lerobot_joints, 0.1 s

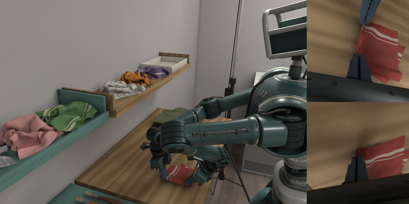R joints 68 -15 -88 42 -106 91 59, 462 80 827, -16 -14 -98, -1 -99 14, 2. L joints 85 22 -135 128 -163 74 136, 354 79 828, 58 -12 -80, -1 -99 14, 3. Torso joints 426. Base. Camera 138 973 1509, 37 -87 -33, -92 -39 1
{"right_j1.pos": 68.3, "right_j2.pos": -14.5, "right_j3.pos": -88.2, "right_j4.pos": 42.3, "right_j5.pos": -106.2, "right_j6.pos": 91.0, "right_j7.pos": 59.0, "right_grip.pos": 2, "left_j1.pos": 85.3, "left_j2.pos": 21.5, "left_j3.pos": -135.2, "left_j4.pos": 128.3, "left_j5.pos": -163.0, "left_j6.pos": 74.4, "left_j7.pos": 136.3, "left_grip.pos": 3, "t1.pos": 426.0, "forward.pos": 0.0, "left.pos": 0.0, "turn_left.pos": 0.0}

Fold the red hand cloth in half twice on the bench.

{"right_j1.pos": 67.8, "right_j2.pos": -15.4, "right_j3.pos": -88.5, "right_j4.pos": 41.2, "right_j5.pos": -106.4, "right_j6.pos": 90.4, "right_j7.pos": 59.0, "right_grip.pos": 0, "left_j1.pos": 84.7, "left_j2.pos": 21.6, "left_j3.pos": -136.0, "left_j4.pos": 128.0, "left_j5.pos": -164.0, "left_j6.pos": 74.5, "left_j7.pos": 136.6, "left_grip.pos": 0, "t1.pos": 426.4, "forward.pos": 0.0, "left.pos": -0.1, "turn_left.pos": 0.0}
